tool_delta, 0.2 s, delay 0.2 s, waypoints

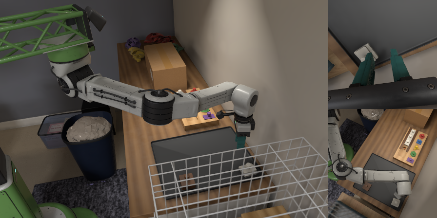R 260 741 792, 0 100 0, 9 0 100, 33. Base. Camera 852, -4 57 82, 100 7 0

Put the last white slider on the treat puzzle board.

R467444525501499517500 B500500500
